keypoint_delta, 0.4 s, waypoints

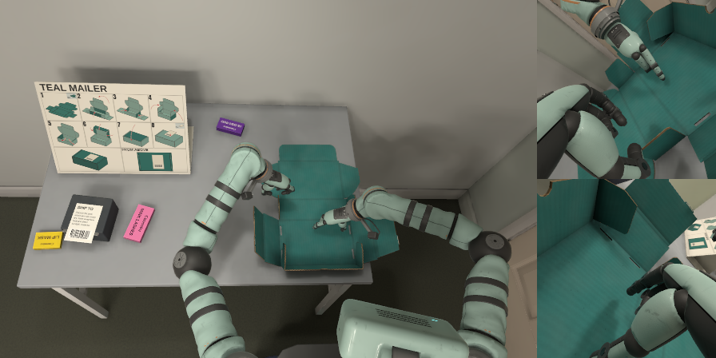R 268 1155 462, 0 100 0, -100 0 5, 51, tips 12 -4 105, 13 83 105, 5 36 62. L 100 1068 529, -2 100 -1, -100 -2 -9, 15, tips 14 -20 90, 14 -59 91, 5 -37 63. Base. Camera 1974, 6 88 48, 100 -7 0

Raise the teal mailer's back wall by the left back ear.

R505516458492501500501499500t500500500i500500500m500500500 L522550524479495500487501500t500500500i499500500m500500499 B500500500
